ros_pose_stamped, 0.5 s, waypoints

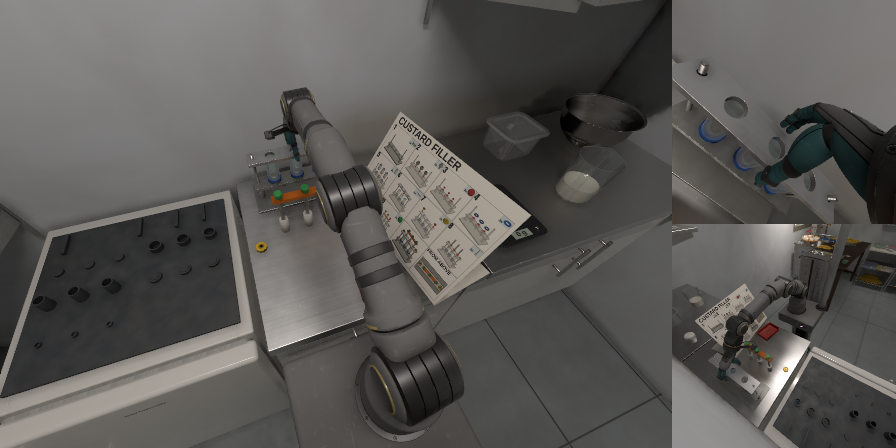R 708 19 168, 0 -4 -100, 100 -1 0, 70, tips 13 -3 105, 20 80 106, 6 79 106. Base. Head -19 52. Camera 12 134 690, 59 -21 -78, -33 -94 0
pose: {position: {x: 0.7081, y: 0.0188, z: 0.1684}, orientation: {x: 0.710, y: 0.704, z: -0.015, w: 0.012}}
gripper: {position: 0.0701}
thumb: {thumb_x: 0.0126, thumb_y: -0.0031, thumb_z: 0.1047}
index: {index_x: 0.0199, index_y: 0.0797, index_z: 0.1055}
middle: {middle_x: 0.0056, middle_y: 0.0794, middle_z: 0.1056}
base: {forward: 0.0000, left: 0.0000, turn_left: 0.000}
head: {pan: -0.338, tilt: 0.899}

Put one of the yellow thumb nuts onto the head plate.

pose: {position: {x: 0.7069, y: 0.0212, z: 0.1876}, orientation: {x: 0.706, y: 0.708, z: -0.011, w: 0.009}}
gripper: {position: 0.0715}
thumb: {thumb_x: 0.0127, thumb_y: -0.0017, thumb_z: 0.1047}
index: {index_x: 0.0200, index_y: 0.0807, index_z: 0.1055}
middle: {middle_x: 0.0056, middle_y: 0.0809, middle_z: 0.1055}
base: {forward: -0.0002, left: -0.0002, turn_left: -0.001}
